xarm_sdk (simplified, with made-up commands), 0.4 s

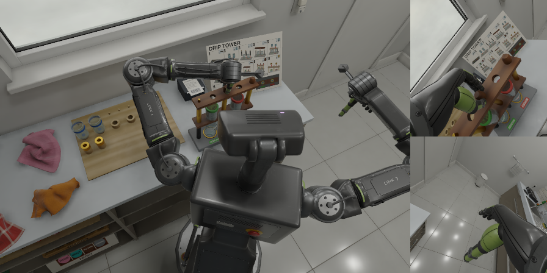R 489 -373 1134, -1 1 -100, 58 -82 -1, 96, tips 15 -12 123, 21 106 124, 4 106 125, -13 107 122, -28 104 102. L 479 129 1130, 1 1 -100, -97 -26 -2, 19, tips 15 -28 125, 24 -59 125, 6 -64 125, -10 -42 56, -22 -42 51. Base. Camera -262 68 1941, 51 10 -85, 23 -97 3
right.set_servo_cartesian([489.0, -373.1, 1134.1, -179.5, 0.1, 35.2])
right.set_gripper_position(850)
right.move_thumb(15.0, -12.0, 123.1)
right.move_index(21.1, 105.6, 124.2)
right.move_middle(4.0, 106.3, 125.3)
right.move_ring(-12.5, 106.7, 121.6)
right.move_little(-28.1, 104.4, 102.2)
left.set_servo_cartesian([478.5, 129.5, 1129.9, -179.0, 0.4, -75.1])
left.set_gripper_position(166)
left.move_thumb(14.8, -27.7, 124.6)
left.move_index(23.5, -59.4, 125.2)
left.move_middle(6.0, -63.6, 125.1)
left.move_ring(-10.4, -42.4, 56.0)
left.move_little(-21.7, -41.7, 51.3)
base.move(0.0, 0.0, 0.0)

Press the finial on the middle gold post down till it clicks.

right.set_servo_cartesian([488.9, -373.1, 1134.2, -179.6, 0.1, 35.2])
left.set_servo_cartesian([466.0, 131.0, 1147.7, -179.0, 0.4, -75.1])
left.set_gripper_position(407)
left.move_thumb(14.7, -16.5, 124.6)
left.move_index(24.0, -76.5, 125.2)
left.move_middle(6.0, -76.7, 125.1)
left.move_ring(-10.4, -41.1, 61.7)
left.move_little(-21.3, -39.8, 56.1)
base.move(0.0, -0.2, 0.0)
